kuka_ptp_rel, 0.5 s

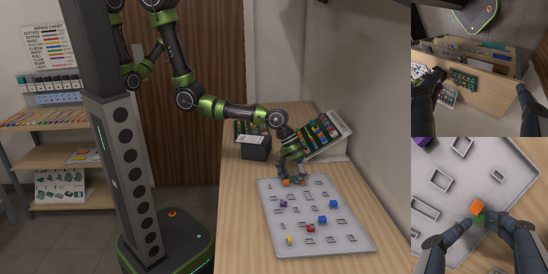R joints 63 4 80 -19 -52 -147, 270 -638 25, 0 5 -100, -3 100 5, 26, tips 0 -22 145, 12 21 147, -12 21 147. L joints 6 -3 130 0 -101 -132, 441 190 270, 0 -48 -88, 68 64 -35, 126, tips 0 75 145, 12 -74 147, -12 -74 147. Torso joints 754. Base. Camera -517 -1174 679, 54 71 -44, 76 -64 -10

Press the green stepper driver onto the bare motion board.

R: PTP_REL {A1 -0.17, A2 -0.12, A3 0.14, A4 -0.44, A5 -0.29, A6 0.77}
R: GRIP(17.6)
R: SET_thumb({thumb_x 0.0, thumb_y 3.9, thumb_z 0.0})
R: SET_index({index_x 0.0, index_y -5.9, index_z 0.0})
R: SET_middle({middle_x 0.0, middle_y -6.0, middle_z -0.1})
